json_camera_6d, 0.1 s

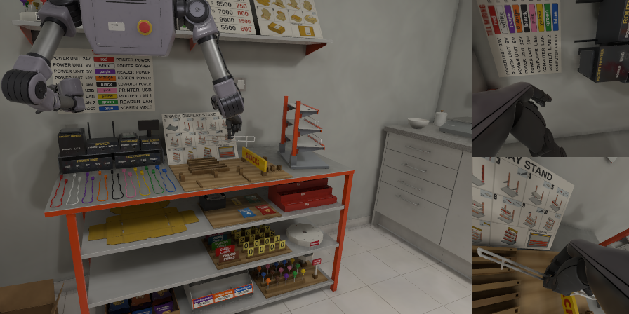R -32 -106 1629, -9 99 11, 23 -9 97, 0, tips 14 43 124, 21 53 126, 5 53 125, -12 42 59, -28 39 54. L -831 -217 1329, -87 49 8, 19 49 -85, 96, tips 15 12 123, 26 -105 124, 5 -106 125, -16 -106 122, -40 -102 103. Base. Camera 555, 2 -96 -29
{"right": {"position": [-0.032, -0.106, 1.629], "rotation": [-0.970, -0.111, 0.218, 0.228, -0.091, 0.969], "gripper": 0.000, "thumb": [0.014, 0.043, 0.124], "index": [0.021, 0.053, 0.126], "middle": [0.005, 0.053, 0.125], "ring": [-0.012, 0.042, 0.059], "little": [-0.028, 0.039, 0.054]}, "left": {"position": [-0.831, -0.217, 1.329], "rotation": [0.459, 0.722, 0.518, 0.192, 0.488, -0.851], "gripper": 0.096, "thumb": [0.015, 0.012, 0.123], "index": [0.026, -0.105, 0.124], "middle": [0.005, -0.106, 0.125], "ring": [-0.016, -0.106, 0.122], "little": [-0.040, -0.102, 0.103]}, "base": [0.000, 0.000, 0.000]}

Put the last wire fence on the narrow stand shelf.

{"right": {"position": [0.009, -0.138, 1.645], "rotation": [-0.922, -0.125, 0.367, 0.376, -0.053, 0.925], "gripper": 0.000, "thumb": [0.015, 0.048, 0.123], "index": [0.021, 0.050, 0.125], "middle": [0.005, 0.051, 0.124], "ring": [-0.012, 0.042, 0.059], "little": [-0.027, 0.039, 0.054]}, "left": {"position": [-0.830, -0.217, 1.329], "rotation": [0.458, 0.722, 0.518, 0.193, 0.488, -0.851], "gripper": 0.096, "thumb": [0.015, 0.012, 0.123], "index": [0.026, -0.105, 0.124], "middle": [0.005, -0.106, 0.125], "ring": [-0.016, -0.106, 0.122], "little": [-0.040, -0.102, 0.103]}, "base": [0.000, 0.000, 0.000]}
